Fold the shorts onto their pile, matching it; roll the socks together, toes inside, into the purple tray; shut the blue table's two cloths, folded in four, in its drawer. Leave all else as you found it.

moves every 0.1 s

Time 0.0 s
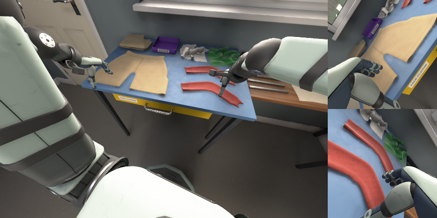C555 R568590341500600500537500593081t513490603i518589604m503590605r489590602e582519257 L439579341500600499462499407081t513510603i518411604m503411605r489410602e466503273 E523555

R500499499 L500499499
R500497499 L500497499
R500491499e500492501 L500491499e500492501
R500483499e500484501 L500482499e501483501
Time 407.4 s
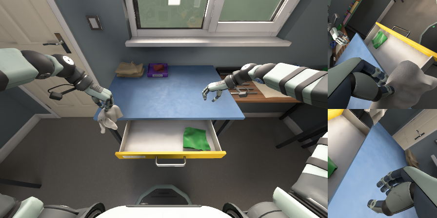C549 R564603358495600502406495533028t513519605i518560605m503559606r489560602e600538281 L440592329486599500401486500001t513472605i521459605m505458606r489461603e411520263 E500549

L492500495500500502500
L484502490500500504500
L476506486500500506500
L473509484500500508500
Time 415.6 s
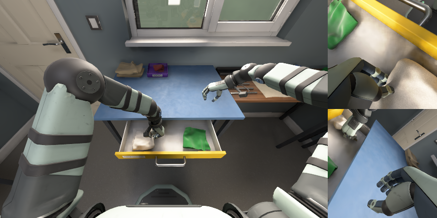C549 R563603357495600502406495533028t513519605i518560605m503559606r489560602e599538281 L487644321444583500417444500001t512472605i521459605m503458606r489461603e461533294 E500549

L501499499t502488496i497502499m500499498r500494500
L503498499t501501498i499491500m500487500r499487501
L503498499t501509499i500484501m500485499r500481500e501502501
L503498499t501512500i499483499m500488499r500488500e501502501
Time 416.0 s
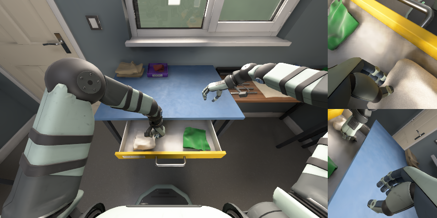C549 R563603357495600502406495533028t513519605i518560605m503559606r489560602e599538281 L488643321444583500417444500010t513472604i519451606m503448606r489449603e461533293 E500549

L503498499m500492499r501493499e502502501
L503497499t500504500i499495499m500496500r501495499e503502501
L503497499501501501500t500501500e503501500
L503498499r500498500
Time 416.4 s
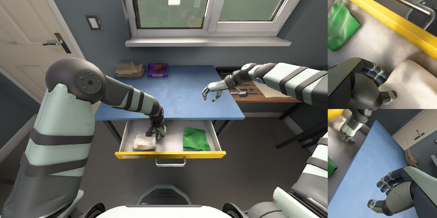C549 R563603357495600502406495533028t513519605i518560605m503559606r489560602e599538281 L490642321444583500417444500028t513481604i518440605m503440605r490440602e462533293 E500549

L503498499500500500500
L503498499
hold
hold
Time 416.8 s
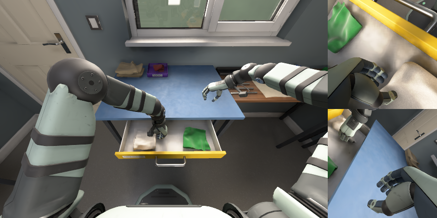C549 R563603357495600502406495533028t513519605i518560605m503559606r489560602e599538281 L491642321444583500417444500029t513481604i518440605m503440605r489440602e462533293 E500549

hold
L503499499500500499500
L507498499500500498500
L511496499500500497500
L514494499500500495500
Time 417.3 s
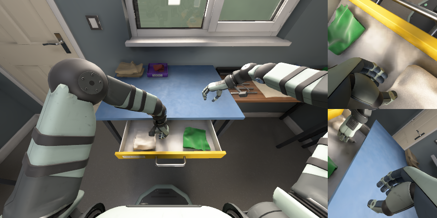C549 R563603357495600502406495533028t513519605i518560605m503559606r489560602e599538281 L494641321446584500416446500029t513481604i518440605m503440605r489440602e463534293 E500549

L514492499501500494500
L512490499501500493500
L509488499500500493500
L508486499500500492500
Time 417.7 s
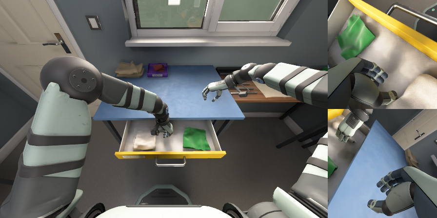C549 R563603357495600502406495533028t513519605i518560605m503559606r489560602e599538281 L500637321454589501411454500029t513481604i518440605m503440605r489440602e460532293 E500549

L508485498500500492500
L506484499500500492500
L504485499500500493500
L502488499500500495500
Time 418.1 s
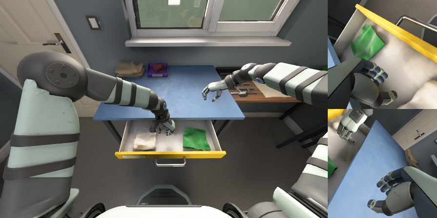C549 R563603357495600502406495533028t513519605i518560605m503559606r489560602e599538281 L503632321463593501407463500029t513481604i518440605m503440605r489440602e454530291 E500549

L501493499
hold
hold
hold
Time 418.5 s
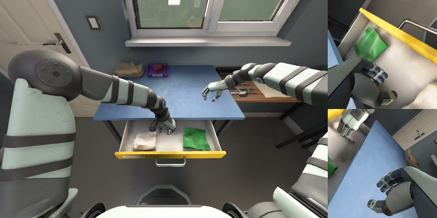C549 R563603357495600502406495533028t513519605i518560605m503559606r489560602e599538281 L504630321465594501406465500029t513481604i518440605m503440605r489440602e453529291 E500549

L500493497500500497500
L502486495500500493500
L505480492499500489500
L507479487499500487500
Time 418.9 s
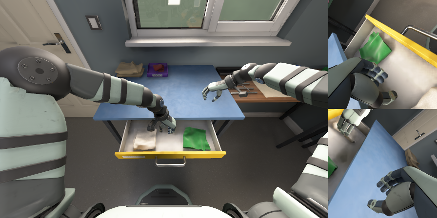C549 R563603357495600502406495533028t513519605i518560605m503559606r489560602e599538281 L505625319474596500404474500029t513481604i518440605m503440605r489440602e448527290 E500549

L508486483500500488500
L508494479500500491500
L508499473500500494500
L508501468500500495500
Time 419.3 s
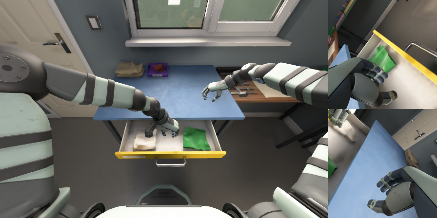C549 R563603357495600502406495533028t513519605i518560605m503559606r489560602e600538281 L510622311487599500401487500029t513481604i518440605m503440605r489440602e442526288 E500549

L508502464500500495500
L507502461499500494500
L506503460499500494500e496501501
L506503461500500495500e498502501
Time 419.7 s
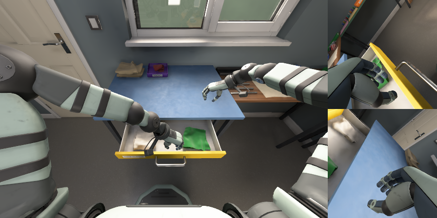C549 R563603358495600502406495533028t513519605i518560605m503559606r489560602e600538281 L513623296495600499400495500029t513481604i518440605m503440605r489440602e440525287 E500549

L505504464500500495500e502502502
L504506467500500496500e505502503
L503511468
L502518469500500499500
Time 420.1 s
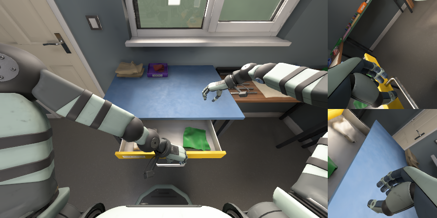C549 R563603358495600502406495533028t513519605i518560605m503559606r489560602e600538281 L515626282500600500400500500029t513481604i518440605m503440605r489440602e443526288 E500549

L501525473
L500529479
L499531488
L499531495
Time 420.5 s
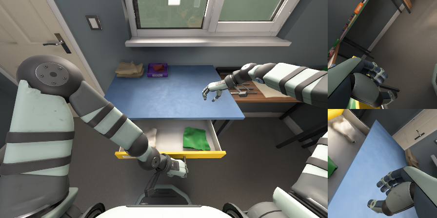C549 R563603358495600502406495533028t513519605i518560605m503559606r489560602e599538281 L516637273500600500400500500029t513481604i518440605m503440605r489440602e451534295 E500549

L499526499
L499520500
L499511499
hold
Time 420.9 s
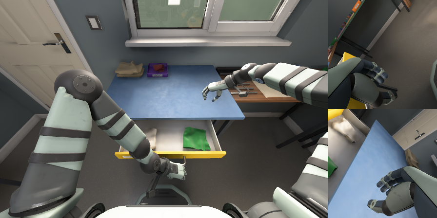C549 R563603358495600502406495533028t513519605i518560605m503559606r489560602e599538281 L516646273501600499400501500029t513481604i518440605m503440605r489440602e454543300 E500549

hold
hold
L499499504
L498499508
